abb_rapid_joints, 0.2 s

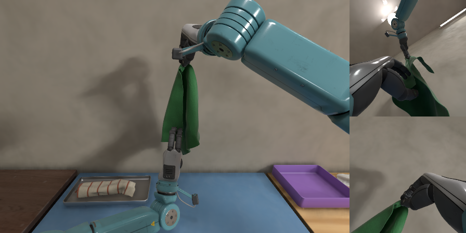R joints 118 17 -67 79 35 -61 53, 696 -25 1305, 74 19 -65, 63 16 76, 0, tips 14 37 125, 22 46 124, 4 46 125. L joints 75 4 -88 56 -90 -80 137, 682 -12 1061, 93 -17 34, 33 -6 -94, 44, tips 15 -18 124, 21 -76 125, 4 -76 125. Torso joints 219. Base. Head 0 20. Camera 199 0 1313, 94 0 -34, 0 -100 0
T_ROB_R: MoveAbsJ [117.9,17.5,-66.9,79.4,34.6,-60.8,53.4], vmax, fine, tool0;
T_ROB_R: g_MoveTo 0.0;
T_ROB_R: Set_thumb [14.5,36.9,124.9];
T_ROB_R: Set_index [22.0,46.2,124.3];
T_ROB_R: Set_middle [3.5,46.3,125.4];
T_ROB_L: MoveAbsJ [74.8,3.9,-87.9,56.1,-90.2,-80.2,136.6], vmax, fine, tool0;
T_ROB_L: g_MoveTo 43.7;
T_ROB_L: Set_thumb [15.1,-17.6,124.5];
T_ROB_L: Set_index [21.0,-76.4,125.2];
T_ROB_L: Set_middle [4.1,-76.1,125.0];
Set_torso [219.0];
Set_base [0.0,0.0,0.0];
Set_head [0.1,20.2];

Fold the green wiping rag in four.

T_ROB_R: Set_thumb [16.8,55.1,119.3];
T_ROB_R: Set_index [20.0,37.8,120.8];
T_ROB_R: Set_middle [4.4,41.3,122.7];
T_ROB_L: MoveAbsJ [74.7,2.7,-88.1,53.4,-91.0,-81.4,138.3], vmax, fine, tool0;
T_ROB_L: Set_thumb [15.2,-17.3,124.5];
T_ROB_L: Set_index [21.0,-76.5,125.2];
T_ROB_L: Set_middle [4.2,-76.2,124.9];
Set_base [-0.1,0.1,0.0];
Set_head [0.0,20.3];
